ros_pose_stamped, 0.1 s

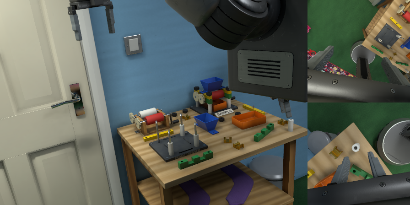R 236 -408 90, -17 -16 -97, -70 72 0, 42. L 555 225 518, 0 0 -100, 0 -100 0, 110. Base. Camera -236 743 611, 70 -63 -34, -70 -71 -12
right_pose: {position: {x: 0.2358, y: -0.4078, z: 0.0897}, orientation: {x: 0.374, y: -0.920, z: 0.042, w: 0.109}}
right_gripper: {position: 0.0416}
left_pose: {position: {x: 0.5550, y: 0.2250, z: 0.5183}, orientation: {x: 1.000, y: 0.000, z: 0.000, w: 0.000}}
left_gripper: {position: 0.1100}
base: {forward: 0.0000, left: 0.0000, turn_left: 0.000}

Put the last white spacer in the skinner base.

right_pose: {position: {x: 0.2250, y: -0.4254, z: 0.0800}, orientation: {x: 0.379, y: -0.917, z: 0.047, w: 0.114}}
left_pose: {position: {x: 0.5556, y: 0.2258, z: 0.5179}, orientation: {x: 1.000, y: 0.000, z: 0.000, w: 0.000}}
